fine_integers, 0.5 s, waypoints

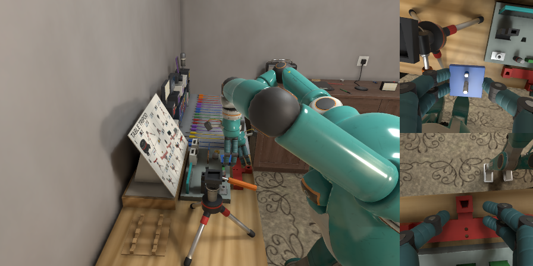R 313 -379 72, -35 5 -94, 2 100 5, 45, tips 0 -32 145, 12 31 146, -12 31 147. L 409 -94 259, 0 4 -100, 8 -100 -4, 39, tips 0 28 145, 12 -28 146, -12 -28 147. Base. Camera 453 655 747, 6 -88 -47, -100 -8 1
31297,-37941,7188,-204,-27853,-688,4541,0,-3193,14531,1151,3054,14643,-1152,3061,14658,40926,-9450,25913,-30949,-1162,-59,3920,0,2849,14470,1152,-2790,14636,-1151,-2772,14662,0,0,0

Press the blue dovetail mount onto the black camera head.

31298,-37935,7162,-205,-27847,-679,4533,0,-3175,14587,1151,3047,14652,-1152,3052,14667,44893,-1293,32328,-30926,-449,-104,2440,0,-704,12826,1151,35,13588,-1152,149,13530,0,-7,0
